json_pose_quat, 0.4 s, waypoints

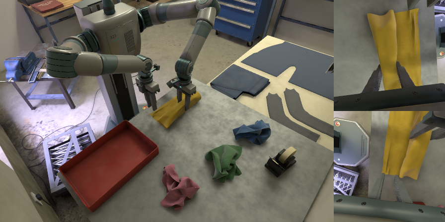R 486 -121 79, 9 0 -100, 100 -2 9, 31. L 576 25 37, 0 -1 -100, -100 2 0, 42. Base. Camera 1134 -585 887, -51 45 -73, 70 71 -5
{"right": {"position": [0.486, -0.121, 0.079], "rotation": [0.031, 0.713, 0.700, 0.034], "gripper": 0.031}, "left": {"position": [0.576, 0.025, 0.037], "rotation": [0.005, 0.699, -0.715, 0.002], "gripper": 0.042}, "base": [0.000, 0.000, 0.000]}

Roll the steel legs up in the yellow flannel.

{"right": {"position": [0.485, -0.120, 0.079], "rotation": [0.030, 0.713, 0.700, 0.033]}, "left": {"position": [0.576, 0.025, 0.039], "rotation": [0.006, 0.699, -0.715, 0.001], "gripper": 0.033}, "base": [0.000, 0.000, 0.001]}
